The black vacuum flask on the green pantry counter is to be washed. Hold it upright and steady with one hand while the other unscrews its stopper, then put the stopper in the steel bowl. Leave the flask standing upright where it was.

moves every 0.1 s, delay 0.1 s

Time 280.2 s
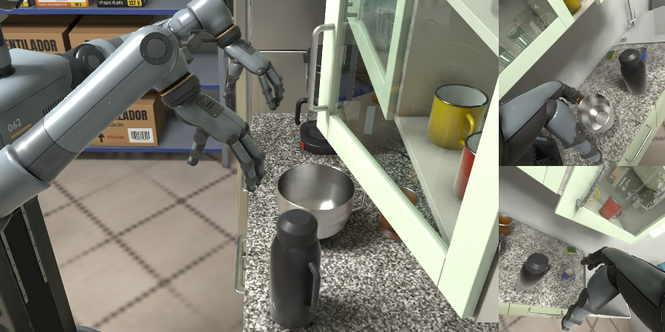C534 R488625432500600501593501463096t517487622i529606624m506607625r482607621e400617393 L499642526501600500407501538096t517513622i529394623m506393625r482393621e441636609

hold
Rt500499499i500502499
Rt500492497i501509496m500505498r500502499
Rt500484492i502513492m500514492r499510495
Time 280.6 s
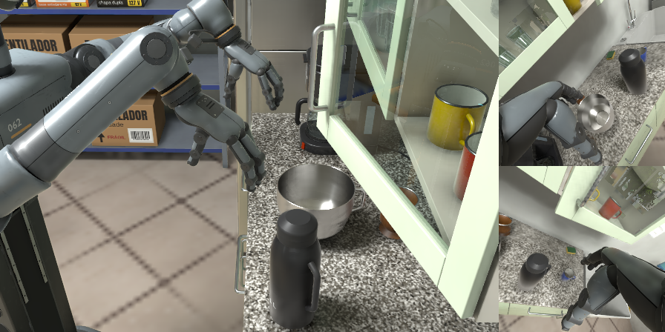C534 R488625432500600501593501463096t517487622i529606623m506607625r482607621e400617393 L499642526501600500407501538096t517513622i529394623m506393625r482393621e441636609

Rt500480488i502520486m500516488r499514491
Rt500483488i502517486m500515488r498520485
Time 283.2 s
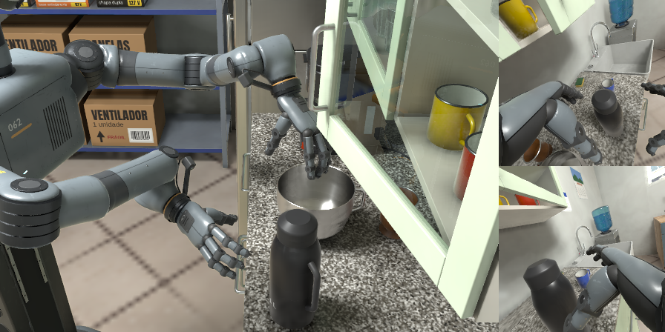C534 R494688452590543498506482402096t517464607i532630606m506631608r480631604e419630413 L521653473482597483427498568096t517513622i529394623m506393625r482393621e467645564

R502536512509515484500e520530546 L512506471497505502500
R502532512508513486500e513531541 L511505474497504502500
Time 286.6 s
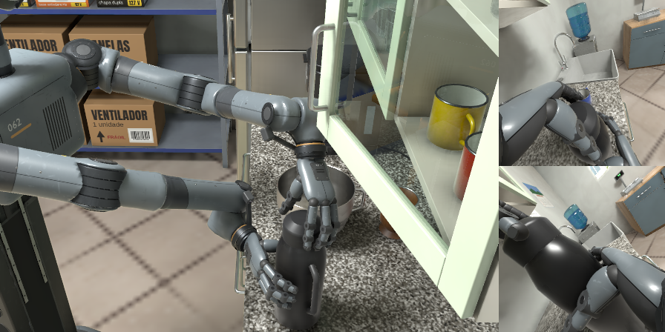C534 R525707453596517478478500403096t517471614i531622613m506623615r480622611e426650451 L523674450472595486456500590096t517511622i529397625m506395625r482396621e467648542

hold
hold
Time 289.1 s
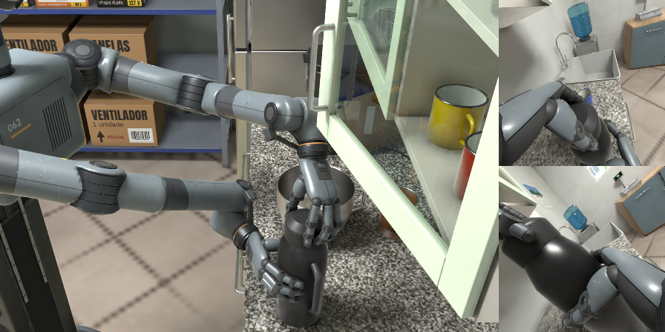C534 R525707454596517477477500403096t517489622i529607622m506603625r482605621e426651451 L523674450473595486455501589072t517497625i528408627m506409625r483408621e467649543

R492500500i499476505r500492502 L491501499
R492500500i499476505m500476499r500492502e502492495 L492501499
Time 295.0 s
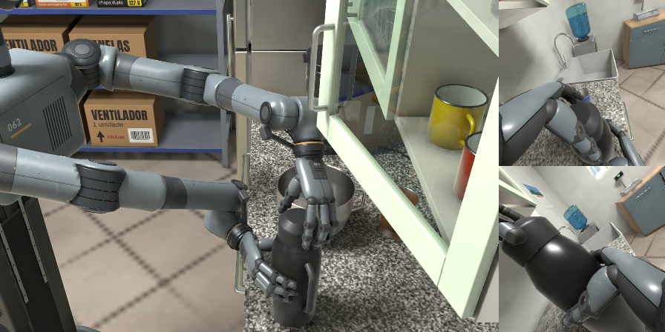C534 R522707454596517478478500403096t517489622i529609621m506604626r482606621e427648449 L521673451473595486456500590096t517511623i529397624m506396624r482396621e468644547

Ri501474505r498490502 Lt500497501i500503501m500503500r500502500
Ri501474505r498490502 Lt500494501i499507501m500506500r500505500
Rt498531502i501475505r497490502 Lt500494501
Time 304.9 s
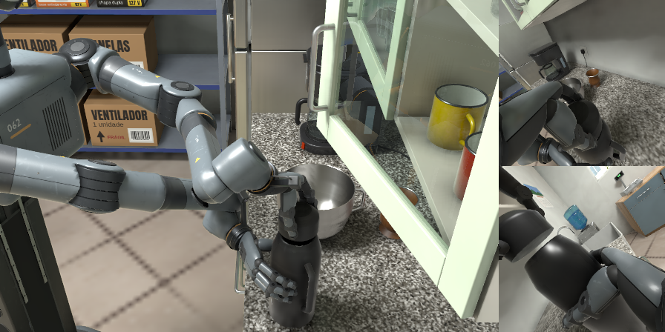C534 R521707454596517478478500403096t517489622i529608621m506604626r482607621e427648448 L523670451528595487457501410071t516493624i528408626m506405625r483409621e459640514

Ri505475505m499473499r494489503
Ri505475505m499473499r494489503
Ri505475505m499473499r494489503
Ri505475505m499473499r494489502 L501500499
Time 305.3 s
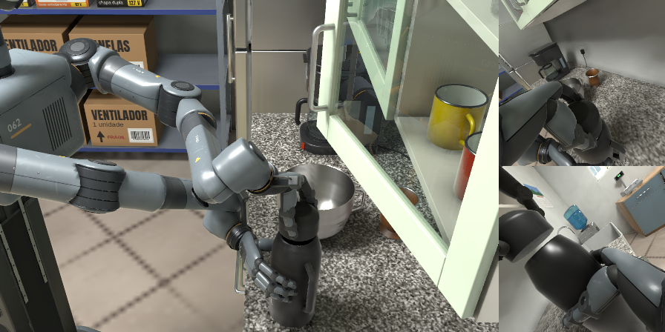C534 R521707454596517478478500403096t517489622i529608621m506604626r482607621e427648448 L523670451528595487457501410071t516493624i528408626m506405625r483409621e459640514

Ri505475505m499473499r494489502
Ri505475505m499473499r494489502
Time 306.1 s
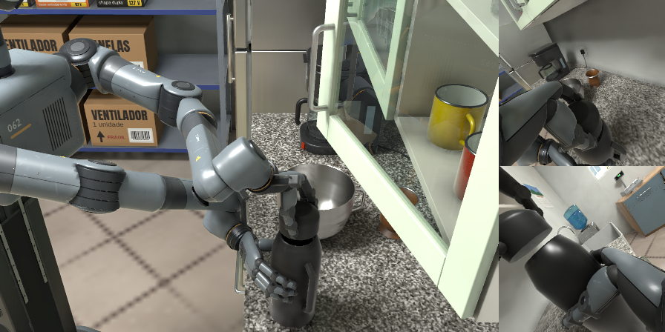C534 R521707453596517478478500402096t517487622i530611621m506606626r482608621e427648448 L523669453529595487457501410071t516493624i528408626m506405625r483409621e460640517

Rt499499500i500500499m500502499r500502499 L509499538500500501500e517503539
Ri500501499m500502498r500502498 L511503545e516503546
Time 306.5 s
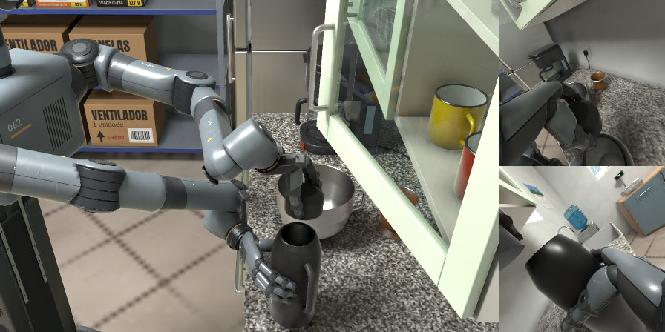C534 R522707454596517478478500402096t517484621i530613619m506609623r482611619e427648448 L528670470528595487457500410071t516493624i528408626m506405625r483409621e467642535

R494499501t500482490i502519484m500515488r499514490e501494499 L511512545502500504500
R487498502t500482487i502514489m500513490r498514489e503488500 L511514543504500507500
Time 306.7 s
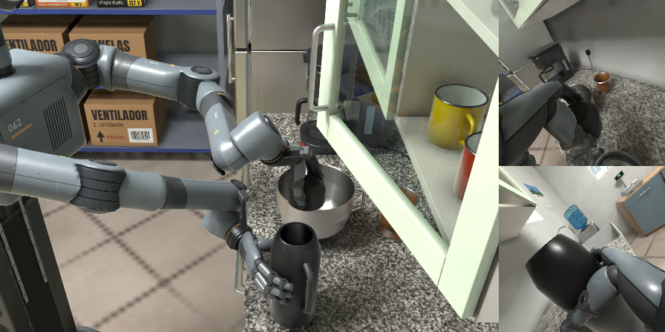C534 R521707454596517478478500402096t517474616i531623611m506617618r481619614e427647448 L530673480526596488457500410071t516493624i528408626m506405625r483409621e468643543

R481498505t500492493i501506495m500511493r499508494e503485499 L511515544505500510500
R474498506t500499497m500505497e503482498 L511516544505499512500e502492522
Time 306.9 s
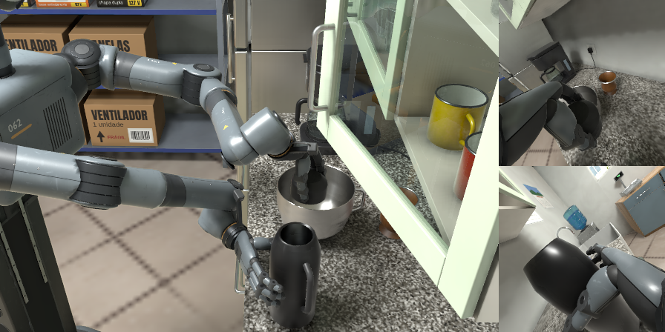C534 R517706455596517478478500402096t516465609i532630605m506625612r480627608e428643448 L533677489519598491456500410071t516493624i528408626m506405625r483409621e468644549

R467497507 L512516543506499513500e502480520
R464497507i500499501 L512516542506500514500e501477517
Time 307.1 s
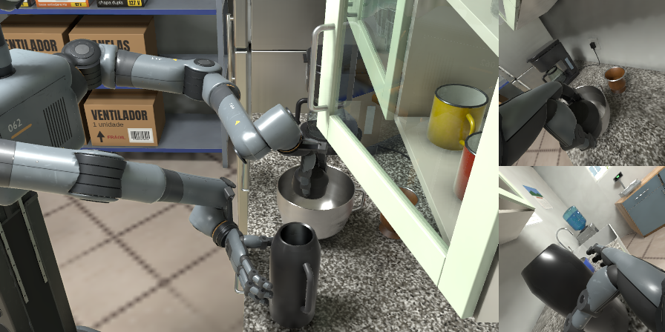C534 R510706456596517479478500402096t517466609i532630606m506627611r480627607e428639447 L535680499509599496457500410071t516493624i528408626m506405625r483409621e469640554

R464497508i500498502 L511516542506500514500e501486511
R468497507i500497503 L510514539506500513500e500496506
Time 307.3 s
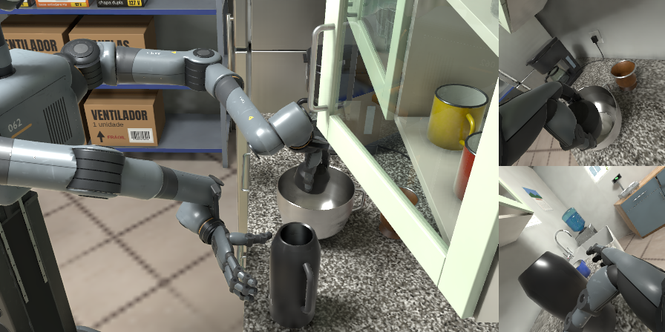C534 R502705458596518479478500402096t517467609i532629607m506627611r480627607e429637445 L537684508499600500457500410071t516493624i528408626m506405625r483409621e469637556

R472498507i500497503 L510512534506500511500t505459492i499520501m499520498e499499502
R480499505e500494501 L507509524504500508500
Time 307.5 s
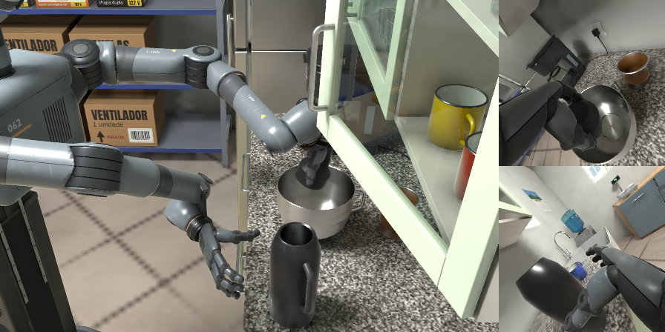C534 R495705460596518478478500402096t517467609i531627609m506627611r480627607e429635444 L540687517489599505457500410071t517493624i528407626m506405625r483409621e469637557

R487499503e501494505 L504504515502500504500
L501501507501500502500
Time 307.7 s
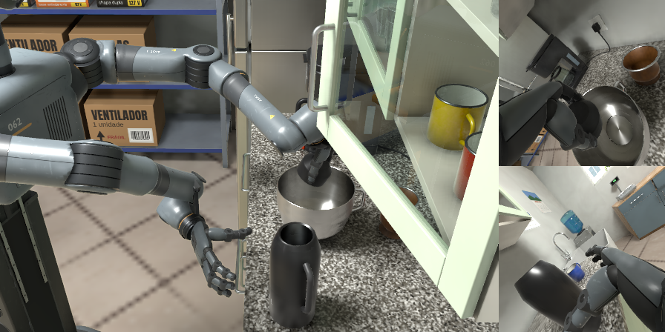C534 R493704460596517478478500402096t517467609i531626610m506627611r480627607e429634445 L540688519486599506457500410071t517494624i528407626m506405625r483409621e469636557

hold
hold
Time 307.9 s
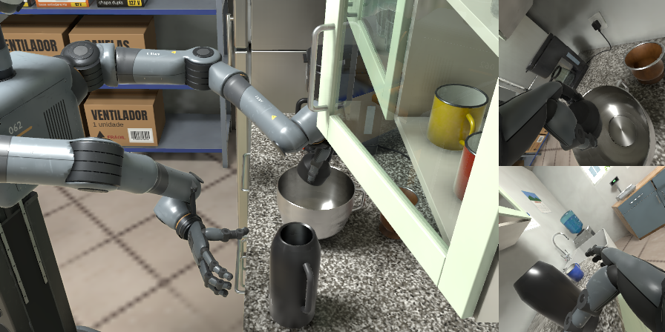C534 R492704460596517478478500402096t517467609i531626610m506627611r480627607e429634445 L540688520485599506457499410071t517494624i528407626m506405625r483409621e469637557

hold
R499500500 L500506499
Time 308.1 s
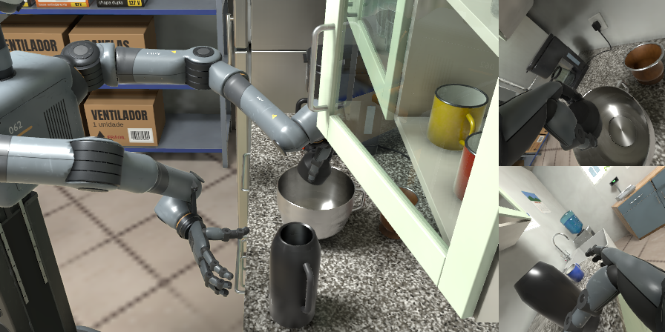C534 R492704460596517478478500402096t517467609i531626610m506627611r480627607e429634445 L540688520485599507457500410071t517494624i528407626m506405625r483409621e469637557

L500514499
L501525499
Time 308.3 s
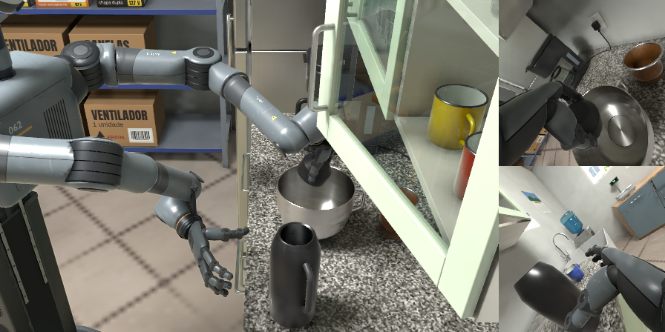C534 R492704460596517478478500402096t517467609i531626610m506627611r480627607e429634445 L540691520486599507457500410071t517494624i528407626m506405625r483409621e469638556

L501534499
L501539498
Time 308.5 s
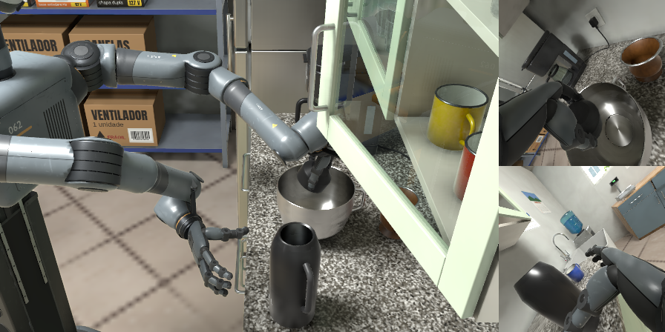C534 R492704460596517478478500402096t517467609i531626610m506627611r480627607e429634445 L541698520485599506457500410071t517494624i528407626m506405625r483409621e469642555

L500540499
L499539500
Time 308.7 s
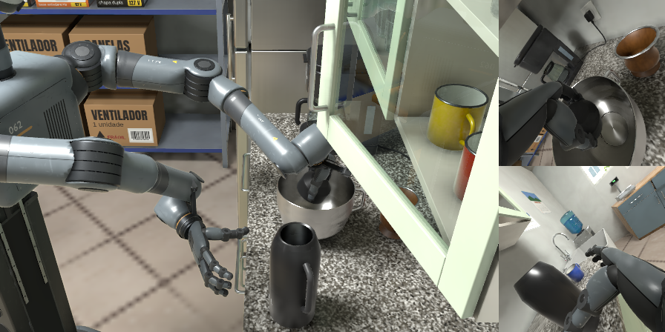C534 R492704460596518478478500402096t517467609i531626610m506627611r480627607e429634445 L541707519485599507457500410071t517494624i528407626m506405625r483409621e468646553

L499538500e497516491
L500535500e497513490
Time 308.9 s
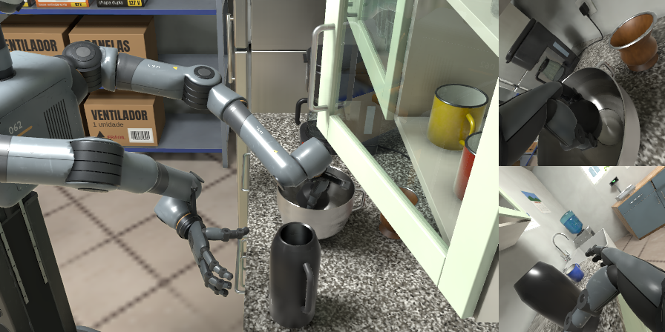C534 R492704460596517478478500402096t517467609i531626610m506627611r480627607e429634445 L541717519485599507457500410071t517494624i528407626m506405625r483409621e467650551

L500531500
L500525500
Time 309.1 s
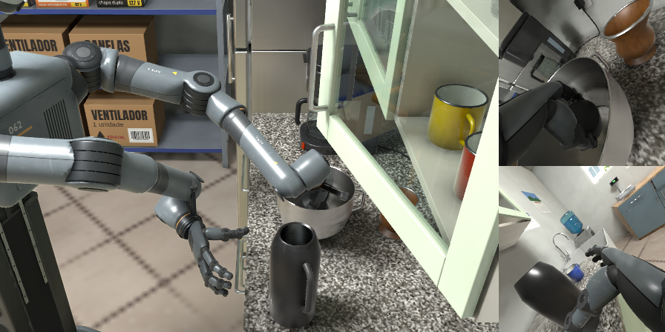C534 R492704460596517478478500402096t517467609i531626610m506627611r480627607e429634445 L541722519485599507457500410071t517494624i528407626m506405625r483409621e467653549

L500519500500500499500
L500513499
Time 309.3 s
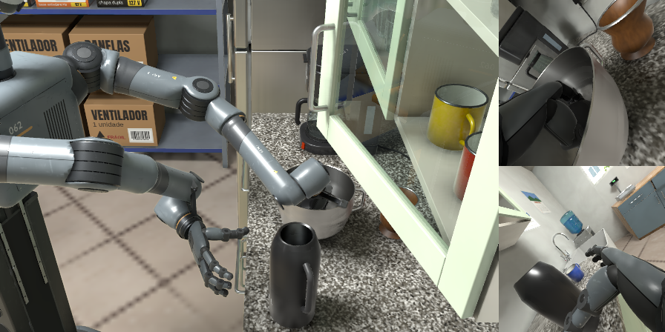C534 R492704460596518478478500402096t517467609i531626610m506627611r480627607e429634445 L541727519486599507457500410071t517494624i528407626m506405625r483409621e466655547

L499508500
L499503500
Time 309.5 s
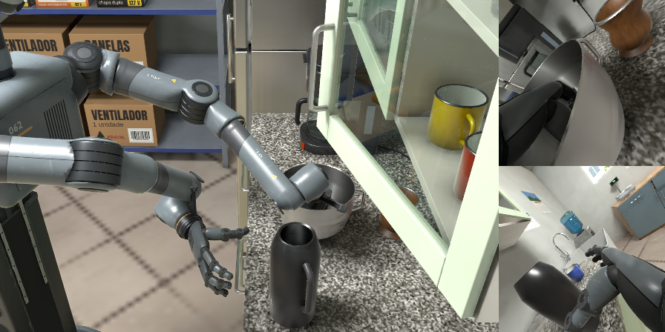C534 R492704460596517478478500402096t517467609i531626610m506627611r480627607e429634445 L541729519486599507457500410071t517494624i528407626m506405625r483409621e466656546

hold
hold
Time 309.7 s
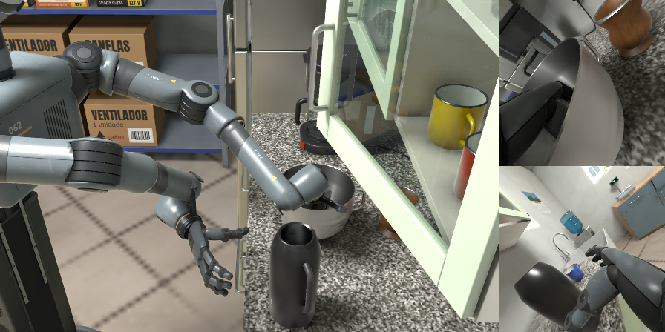C534 R492704460596517478478500402096t517467609i531626610m506627611r480627607e429634445 L541729519486599507457500410071t517494624i528407626m506405625r483409621e466656546

hold
Lt502468496i499515501m499515499
Lt501489500i500505501m500505500
Lt500501500i500499500m500499500r500499500
Lt500501500i500499500r500498500
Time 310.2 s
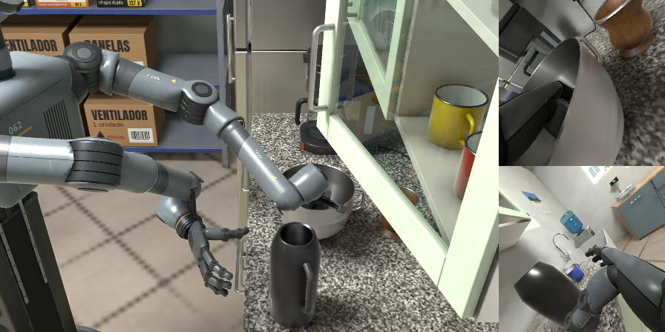C534 R492704460596517478478500402096t517467609i531626610m506627611r480627607e429634445 L541729519486599507457500410073t517495624i528406626m506404625r483409621e466656546

Lt500501500i500499500m500498500r500497500
Lt500501500i500498500m500498500r500497500
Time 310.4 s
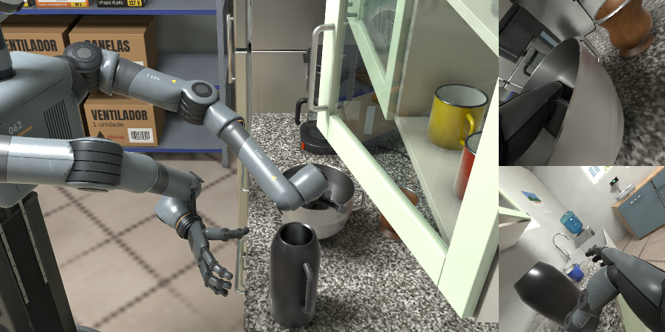C534 R492704460596517478478500402096t517467609i531626610m506627611r480627607e429634445 L541729519486599507457500410076t517497624i528405626m506403625r483407621e466656546

L500496500t500505499i501494499m500494500r499494500
L500490500t500511499i501492498m500494500r499494500
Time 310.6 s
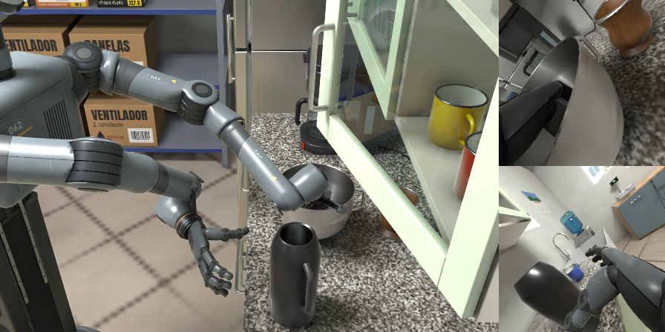C534 R492704460596517478478500402096t517467609i531626610m506627611r480627607e429634445 L541728519486599507457500410080t517498624i528403626m506401625r483405621e466656547

L500480500t500509500i501493498m500496500r500496500
L500471500t500505500i501495498m500501500
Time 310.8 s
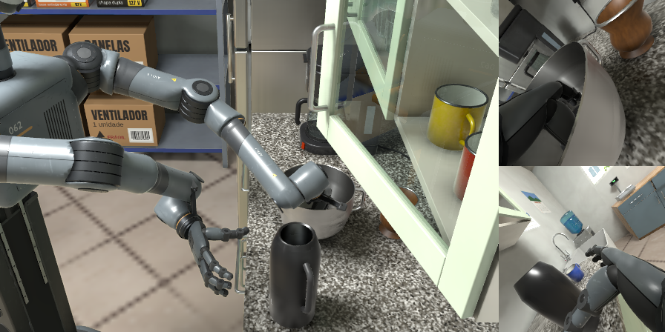C534 R492704460596517478478500402096t517467609i531626610m506627611r480627607e429634445 L541725519486599507457500410092t517506623i529397625m506397625r483401621e466654548

L500461500i500498499m500503500
L499454500t500499500i500501500m500503500e505476514
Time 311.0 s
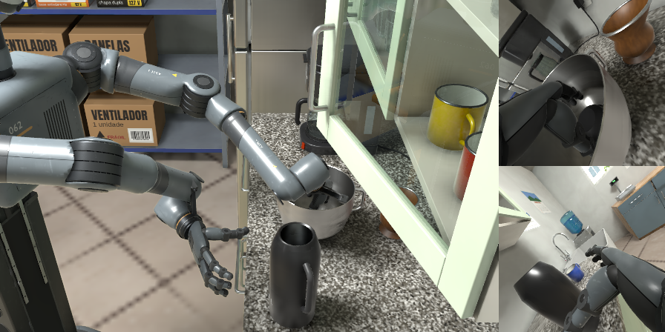C534 R492704460596517478478500402096t517467609i531626610m506627611r480627607e429634445 L541717519486599507457500410093t517507624i529396624m506399625r483401621e467651551

L498451500t500499500i500502501m500502500
L497451500i500503501
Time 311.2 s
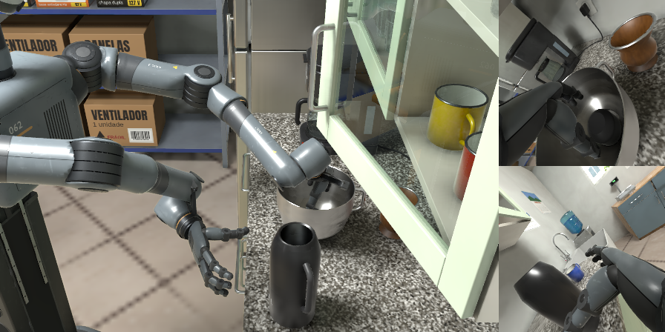C534 R492704460596517478478500402096t517467609i531626610m506627611r480627607e429634445 L541706519487599507457500410091t517506624i529396624m506400625r483401621e468645554

L495452500i500504501
L492453500i500504500e502477510
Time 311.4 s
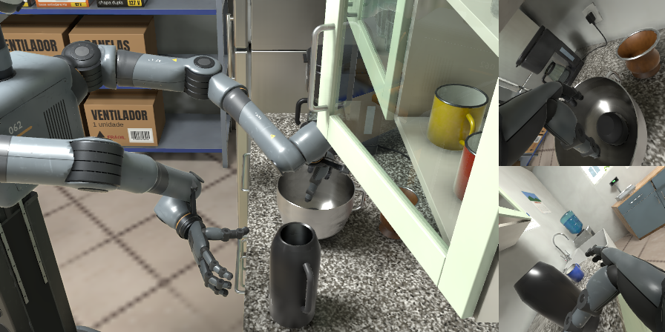C534 R492704460596517478478500402096t517467609i531626610m506627611r480627607e429634445 L540696519487599506457500410089t517506624i529399625m506400625r483401621e469641557

L488458500e500472513
L484466500e499472514
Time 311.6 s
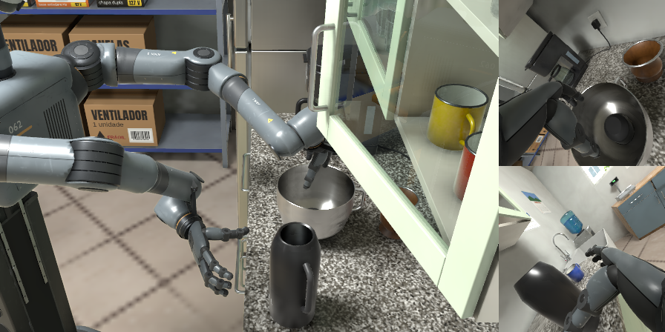C534 R492704460596517478478500402096t517467609i531626610m506627611r480627607e429634445 L537686519487599506457500410088t517506624i528401625m506401625r483401621e469635559

L484479500e498480512
L488489500e498488509
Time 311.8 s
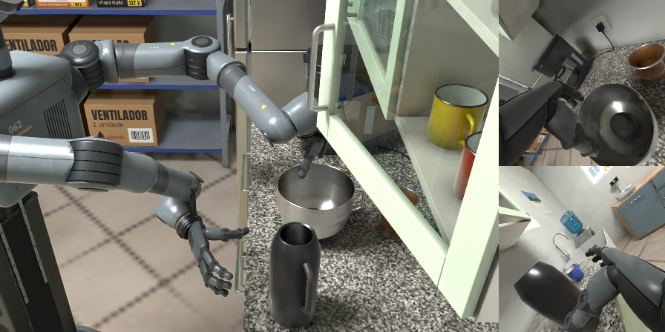C534 R492704460596517478478500402096t517467609i531626610m506627611r480627607e429633445 L534681519487599506457500410088t517506624i528401624m506401625r483401621e469630562

L494497501e499495504
L499499500e500498500
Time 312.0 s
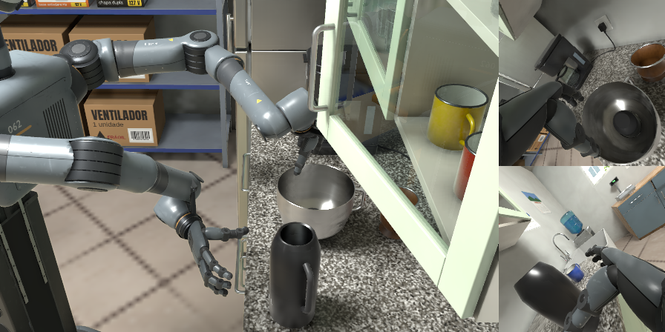C534 R492704460596517478478500402096t517467609i531626610m506627611r480627607e429634445 L532680520487599507457500410088t517506624i528401624m506401625r483401621e468629564

Le500499499
hold
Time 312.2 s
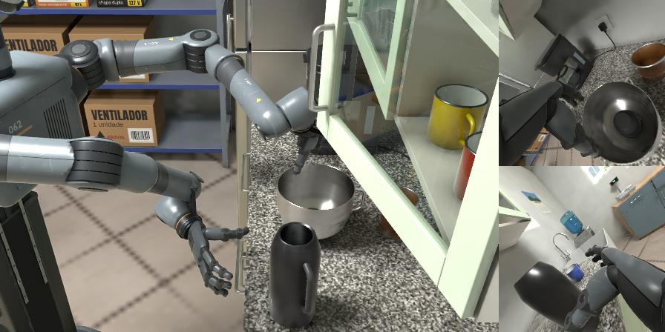C534 R492704460596517478478500402096t517467609i531626610m506627611r480627607e429634445 L532680520486599507457500410088t517506624i528401624m506401625r483401621e468629563

hold
hold
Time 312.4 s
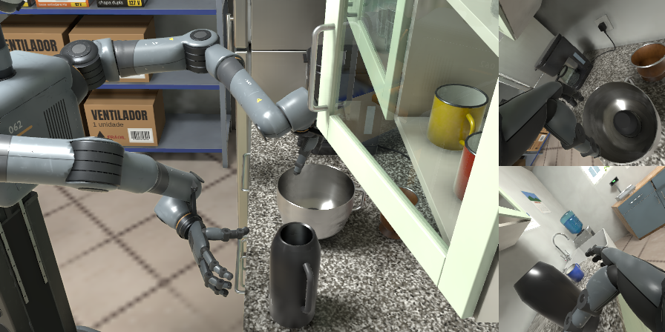C534 R492704460596517478478500402096t517467609i531626610m506627611r480627607e429634445 L532680519486599507457500410088t517506624i528401624m506401625r483401621e468629563

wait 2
L499500501
hold
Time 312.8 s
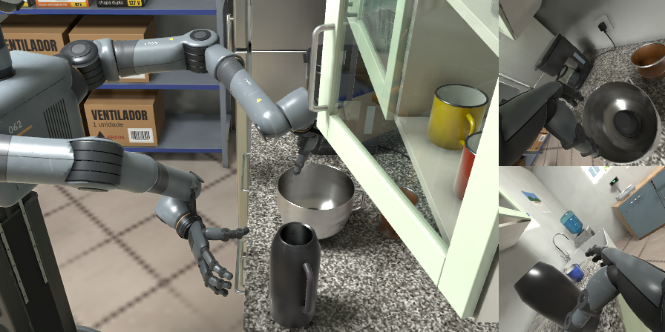C534 R492704460596517478478500402096t517467609i531626610m506627611r480627607e429634445 L532680520486599507457500410088t517506624i528401624m506401625r483401621e468629563

hold
hold
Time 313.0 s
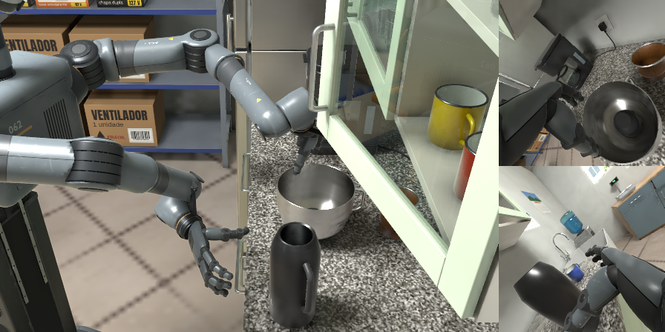C534 R492704460596517478478500402096t517467609i531626610m506627611r480627607e429634445 L532680520486599507457500410088t517506624i528401624m506401625r483401621e468629564

hold
hold
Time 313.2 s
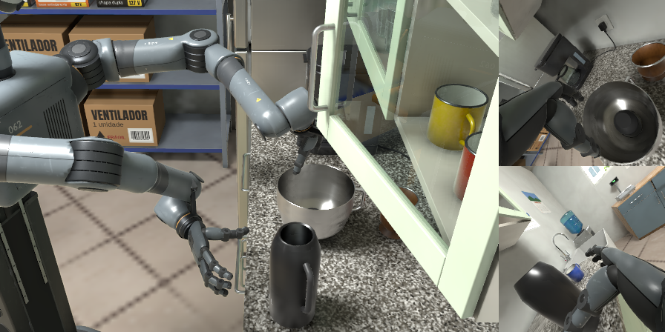C534 R492704460596517478478500402096t517467609i531626610m506627611r480627607e429634445 L532680520486599507457500410088t517506624i528401624m506401625r483401621e468629564

hold
hold
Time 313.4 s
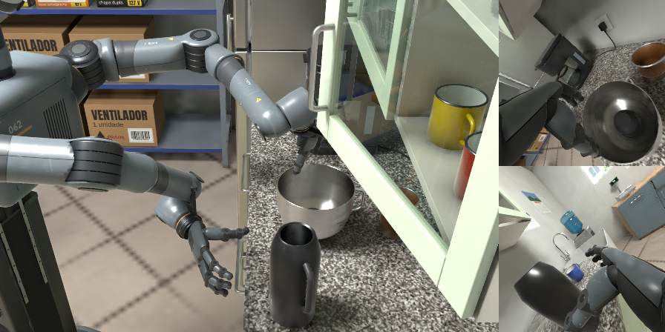C534 R492704460596517478478500402096t517467609i531626610m506627611r480627607e429634445 L532680520486599507457500410088t517506624i528401624m506401625r483401621e468629564

hold
hold
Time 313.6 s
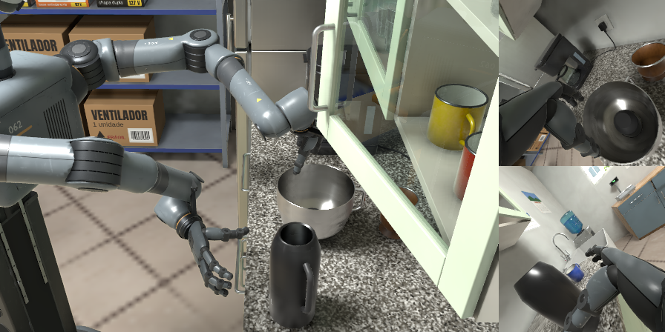C534 R492704460596517478478500402096t517467609i531626610m506627611r480627607e429634445 L532680520486599507457500410088t517506624i528401624m506401625r483401621e468629564

hold
hold
